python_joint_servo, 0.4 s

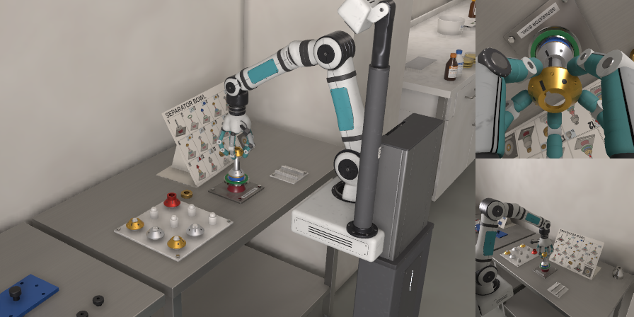R joints 1 12 111 0 57 -3, 531 -4 1027, 0 0 -100, 100 4 0, 53, tips 0 -34 146, 33 -11 146, 21 28 146, -21 28 146, -33 -11 146. Torso joints 661. Base. Camera -700 1648 2007, 54 -72 -44, -80 -60 1
arm.servo_j([0.011, 0.204, 1.943, 0.001, 0.993, -0.050])
arm.gripper.move(0.053)
arm.move_thumb(0.000, -0.034, 0.146)
arm.move_index(0.033, -0.011, 0.146)
arm.move_middle(0.021, 0.028, 0.146)
arm.move_ring(-0.021, 0.028, 0.146)
arm.move_little(-0.033, -0.011, 0.146)
torso.move(0.661)
base.move(0.000, 0.000, 0.000)

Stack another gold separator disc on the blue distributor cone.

arm.servo_j([0.009, 0.256, 1.977, 0.000, 0.907, -0.056])
arm.gripper.move(0.039)
arm.move_thumb(0.000, -0.025, 0.143)
arm.move_index(0.020, -0.006, 0.141)
arm.move_middle(0.013, 0.017, 0.141)
arm.move_ring(-0.013, 0.018, 0.141)
arm.move_little(-0.019, -0.006, 0.141)
